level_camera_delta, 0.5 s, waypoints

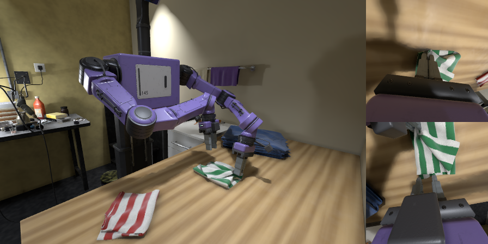R 135 313 722, 12 98 -17, -75 -3 -66, 26. L 236 382 618, -21 96 -18, -73 -27 -63, 6. Base. Camera 1230, 0 26 97, 100 -1 0

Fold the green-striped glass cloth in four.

R483502463515492492504 L500500500500500500499 B500500500
